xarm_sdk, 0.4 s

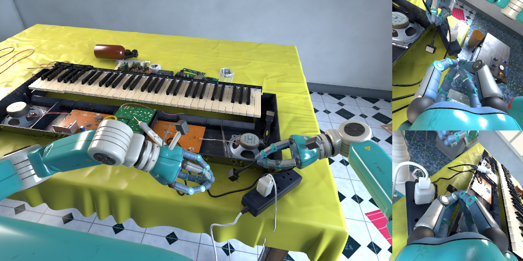R 482 -288 92, -21 93 -31, 97 15 -20, 0, tips 0 -4 125, 7 0 127, 0 8 125, -5 0 124. L 375 -161 118, 15 -85 -50, -34 -52 79, 8, tips 0 11 123, 10 0 123, 0 -10 123, -10 0 123. Camera 36 -194 559, 74 13 -66, 18 -98 2
right.set_servo_cartesian([482.5, -287.8, 91.6, -147.3, -68.2, 67.8])
right.set_gripper_position(0)
right.move_thumb(0.0, -4.4, 124.8)
right.move_index(7.3, 0.0, 126.7)
right.move_middle(0.0, 8.4, 125.0)
right.move_ring(-5.4, 0.0, 124.3)
left.set_servo_cartesian([375.0, -161.5, 118.2, 122.4, -21.5, -3.2])
left.set_gripper_position(51)
left.move_thumb(0.0, 10.8, 123.3)
left.move_index(10.4, 0.0, 123.3)
left.move_middle(0.0, -10.2, 123.3)
left.move_ring(-10.5, 0.0, 123.4)

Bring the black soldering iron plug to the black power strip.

right.set_servo_cartesian([482.2, -289.8, 74.1, -157.1, -60.6, 76.7])
right.move_thumb(0.0, 16.5, 111.3)
right.move_index(-23.2, 0.0, 105.7)
right.move_middle(0.0, -20.2, 105.5)
right.move_ring(19.7, 0.0, 105.4)
left.set_servo_cartesian([375.1, -161.6, 117.9, 122.5, -21.5, -3.2])
left.set_gripper_position(50)
left.move_thumb(0.0, 11.4, 123.0)
left.move_index(9.8, 0.0, 123.0)
left.move_middle(0.0, -10.5, 123.4)
left.move_ring(-9.8, 0.0, 123.0)
